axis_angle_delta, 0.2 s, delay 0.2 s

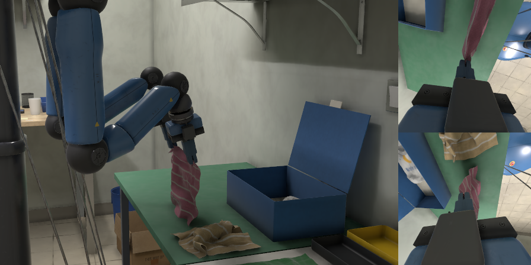R 388 -50 1004, 26 14 -96, -97 3 -26, 2. L 389 163 1005, 26 -14 -96, -97 -3 -26, 2. Base. Camera -41 -1387 1334, 31 93 -18, 95 -32 0

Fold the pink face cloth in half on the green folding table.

right position: 3.0 -0.1 -2.8; rotation: -0.44 0.88 0.17 2.9; gripper: 0.0
left position: 3.0 0.0 -2.8; rotation: 0.44 0.89 0.09 3.0; gripper: 0.0
base: 0.0 0.0 0.0
